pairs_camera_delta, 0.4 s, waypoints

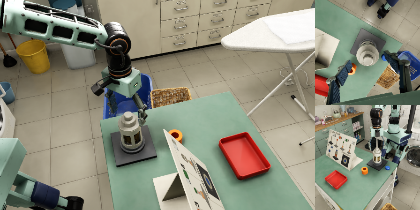R -98 31 821, 2 68 73, -86 -37 37, 101. Camera 1652, -2 -69 -73

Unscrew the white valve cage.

position x=+1 y=+31 z=+33 grip=-8
